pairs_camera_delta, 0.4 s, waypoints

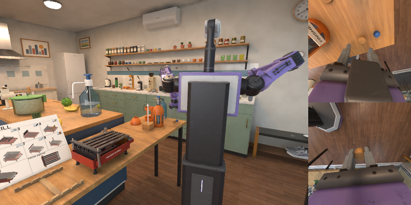R 799 -29 1313, 0 98 19, 45 -17 88, 30. L 205 121 1632, 0 98 19, 91 -8 40, 53. Base. Camera 540, -1 -98 -20

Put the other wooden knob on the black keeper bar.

R: position x=+0 y=+0 z=-1 grip=-10 | L: position x=+7 y=+76 z=+25 rotation rx=+0.5 ry=-3.5 rz=-1.1 | base forward=+0 left=+0 turn_left=+0.0
